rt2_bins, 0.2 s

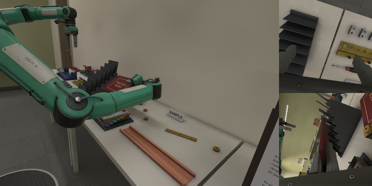R 651 -311 185, 13 99 -5, 48 -10 -87, 5. L 543 197 363, 0 0 -100, 0 100 0, 110. Base. Camera 97 -930 395, 69 66 -31, 71 -71 6

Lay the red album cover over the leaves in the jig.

0 109 121 108 131 158 126 254 128 128 128 128 128 128 0 128 128 128
